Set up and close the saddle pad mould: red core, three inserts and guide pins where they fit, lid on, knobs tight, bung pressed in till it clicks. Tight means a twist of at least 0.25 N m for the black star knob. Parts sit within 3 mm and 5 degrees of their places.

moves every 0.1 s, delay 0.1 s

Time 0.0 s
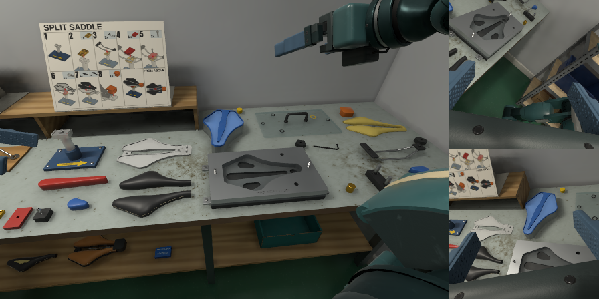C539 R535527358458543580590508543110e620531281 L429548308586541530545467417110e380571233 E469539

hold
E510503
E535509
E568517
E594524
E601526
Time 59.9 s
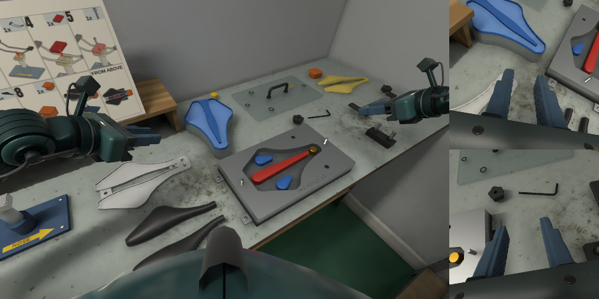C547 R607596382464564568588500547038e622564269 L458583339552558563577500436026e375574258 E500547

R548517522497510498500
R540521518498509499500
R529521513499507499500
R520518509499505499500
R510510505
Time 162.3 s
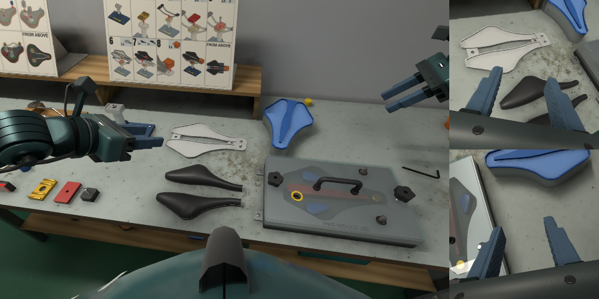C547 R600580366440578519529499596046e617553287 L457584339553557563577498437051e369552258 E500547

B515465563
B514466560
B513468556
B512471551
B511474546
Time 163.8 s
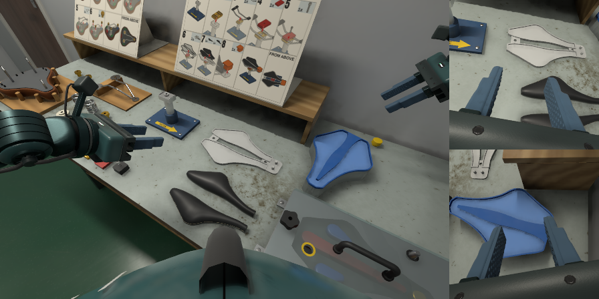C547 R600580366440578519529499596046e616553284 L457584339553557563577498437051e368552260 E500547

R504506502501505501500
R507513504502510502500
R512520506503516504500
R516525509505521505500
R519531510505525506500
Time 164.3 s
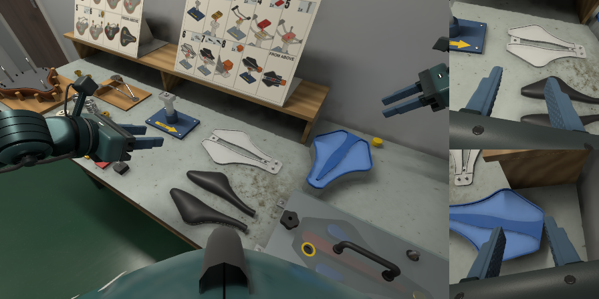C547 R605588368443574535550497587046e620557276 L457584339553557563577498437051e368552260 E500547

R521534511506528507500
R524536511506529507500
R524536511506529507500
R522532510506527506500
R520529508505524505500
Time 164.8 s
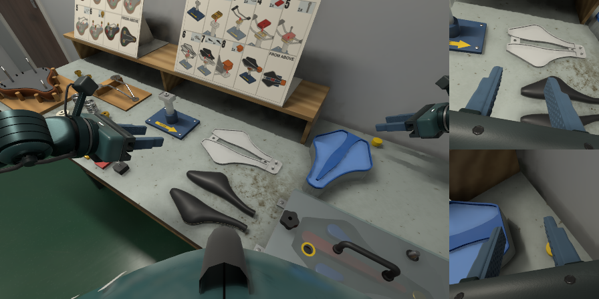C547 R617607374462562568586498550046e624565263 L457584339553557563577498437051e368552260 E500547

R516522506504518504500
R511516504503513503500
R506508503502507502500
R502503501
hold
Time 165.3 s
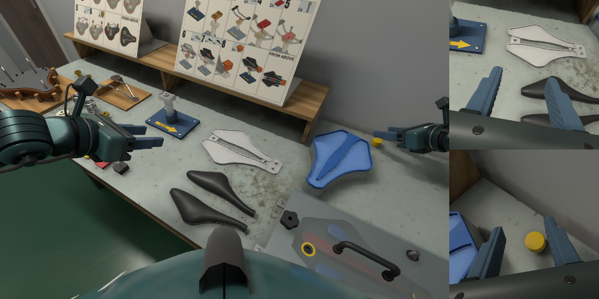C547 R622614376474557578595501532046e624568261 L457584339553557563577498437051e368552260 E500547

hold
R501505501
R503511503
R503517504
R503519504
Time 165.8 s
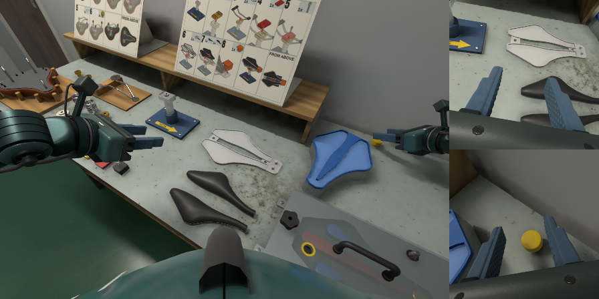C547 R623618377474557578595500532046e622571263 L457584339553557563577498437051e368552260 E500547

R501518502500501500500
R500513502
R500508501
hold
hold
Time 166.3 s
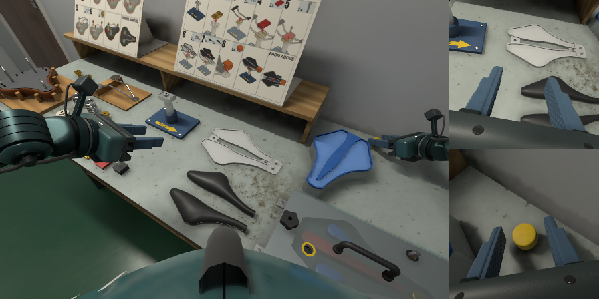C547 R623624378474557578595501531046e619574265 L457584339553557563577498437051e368552260 E500547

R501499499500500499460
R501500500500500499460
R500500500500500500460
R499500500500500500467
R500500500500500500500
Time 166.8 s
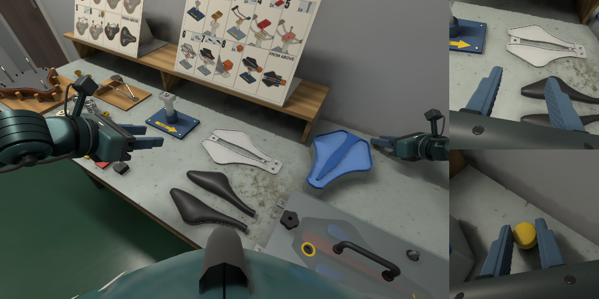C547 R624624378475557578595500531026e619574264 L457584339553557563577498437051e368552260 E500547

hold
hold
hold
R500489500
R499477498
R496465491500499500500
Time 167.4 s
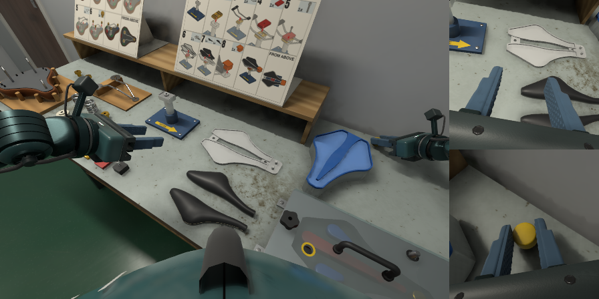C547 R624621378475557578595500531026e621571263 L457584339553557563577498437051e368552260 E500547

R492457484
R488451477500498500500
R484449471500497501500
R477452466499496501500
R469459463499496500500
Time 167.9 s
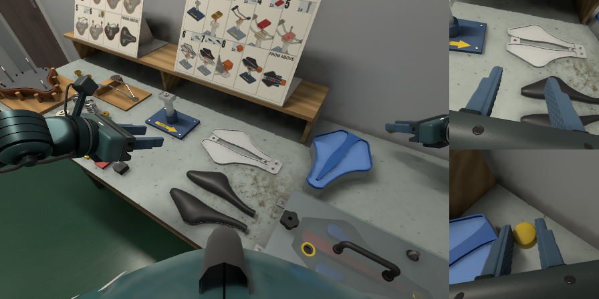C547 R618597367473557577594500534026e632551248 L457584339553557563577498437051e368552260 E500547

R460474461500495500500
R452488461500494501500
R445497468499494501500
R440502477499494500500
R439504487500495500500
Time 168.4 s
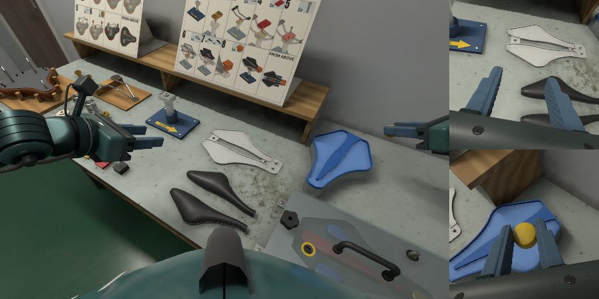C547 R594587348466558574591500542026e633533239 L457584339553557563577498437051e368552260 E500547

R440505493500495501500
R445506499500496501500
R450508503501496500500
R459508505501497500500e490545522
R470508505500498500500
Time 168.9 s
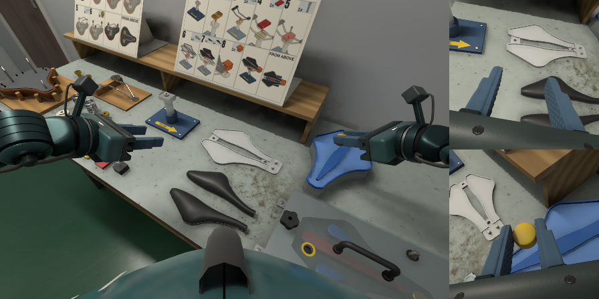C547 R564591346460557571587500549026e631556248 L457584339553557563577498437051e368552260 E500547

R483505503
R494502501
hold
hold
hold
B498503498
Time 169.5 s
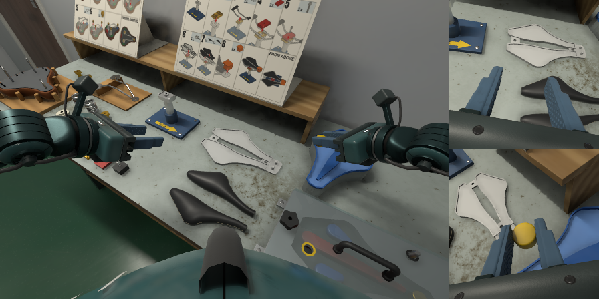C547 R557592347459558571586500550026e629561251 L457583339553557563577498437051e368552260 E500547

B494507494
B488513488
B483519483
B479524479
B476528475
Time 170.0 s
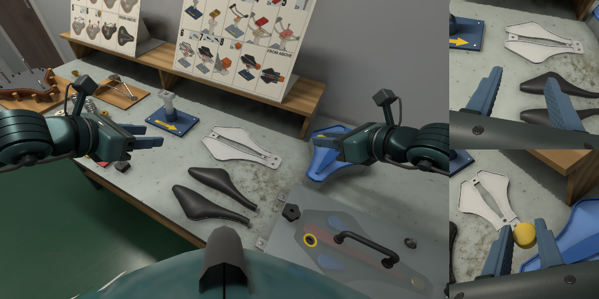C547 R557592347459558571586500550026e627560249 L457583339553557563577498437051e367552260 E500547

B473532472
B471535469
B469537468
B469537467
B469536468
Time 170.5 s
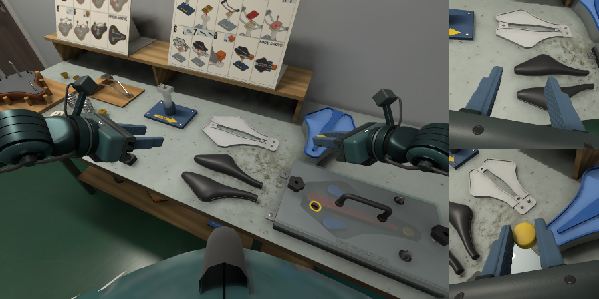C547 R558592347459558571586500550026e627560248 L457583339553557563577498437051e367552260 E500547

B471535469
B473532472
B475529474
B479525478
B483520482
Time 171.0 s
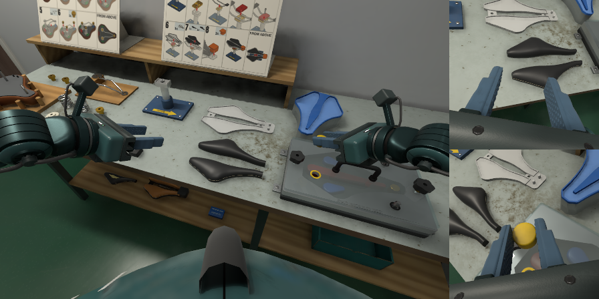C547 R558592347459558571586500550026e628560249 L457583339553557563577498437051e367552260 E500547

B488514487
B492508492
hold
hold
hold
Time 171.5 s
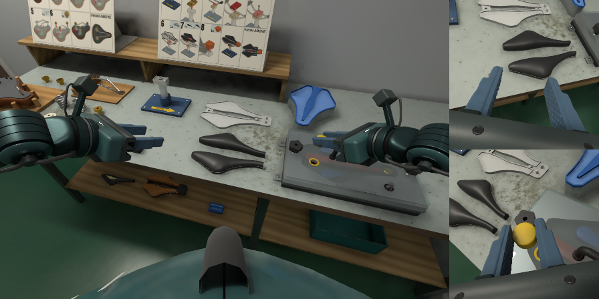C547 R558592347459558571586500550026e629561252 L457583339553557563577498437051e368552261 E500547

hold
hold
R501508501
R502517502
R502525502
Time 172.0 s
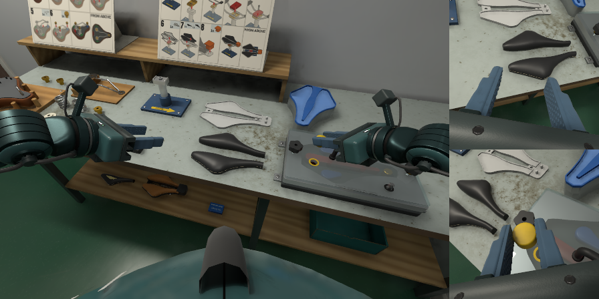C547 R558595348459558571586500550026e629562251 L457583339553557563577498437051e368552260 E500547

R502528502
R503526503
R503520502
R501512501
hold
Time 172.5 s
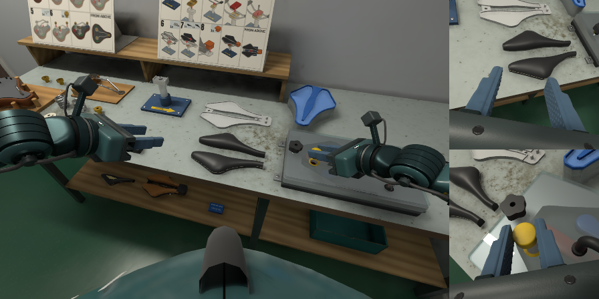C547 R559607349459558570586500550026e627567251 L457583339553557563577498437051e368552260 E500547

R500500500
hold
hold
R501502499
R502504499
R502505500
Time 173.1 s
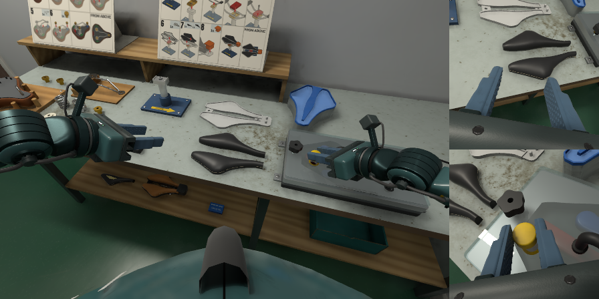C547 R559608349459558571586500550026e627567250 L457583339553557563577498437051e368552260 E500547

R502505500500500499500
R501504499
R500504499
R500504500
R500505500
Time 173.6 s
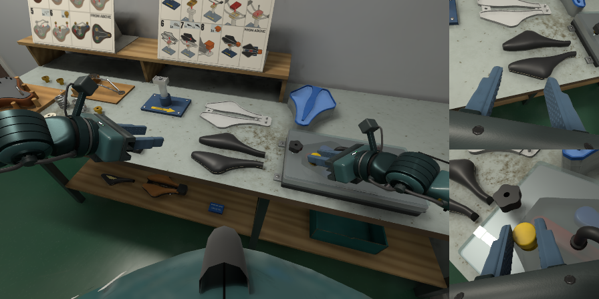C547 R560611349460558571586499550026e627568250 L457583339553557563577498437051e368552260 E500547

R500505500
R500507500
R500508500
R500509500
R500511500
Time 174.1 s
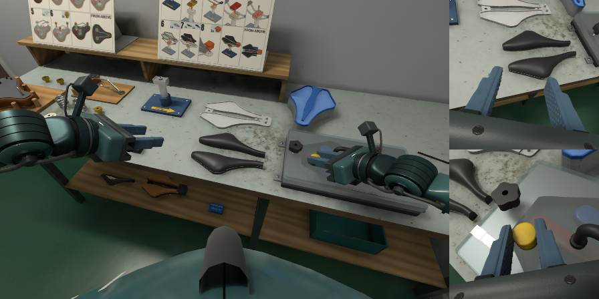C547 R560612349459557571586499550026e627568250 L457583339553557563577498437051e368552261 E500547

R500512500
hold
hold
hold
hold
R499502500
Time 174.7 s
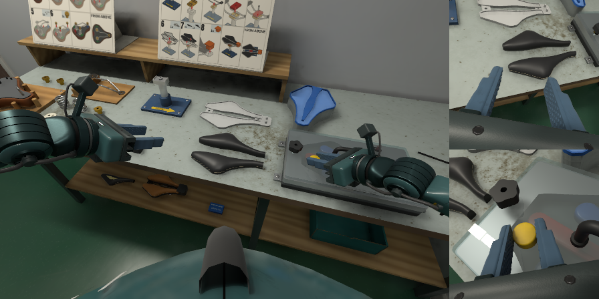C547 R560613349459557571586499550026e626569250 L457583339553557563577498437051e368552261 E500547

R499498500
R499497500
hold
hold
R500500500500500500500
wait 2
